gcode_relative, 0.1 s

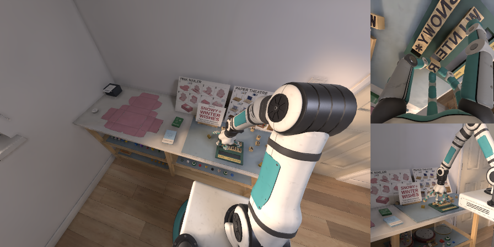R 505 82 66, 14 0 -99, -95 29 -13, 25, tips 0 -20 147, 96 -31 142, 13 18 147, -11 16 146, -96 -31 141. Base. Camera 14 210 828, 59 19 -78, 30 -95 0

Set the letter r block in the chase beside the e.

G91 G1 X0.0 Y0.0 Z0.0 A0.0 B0.0 C0.0 S9.9
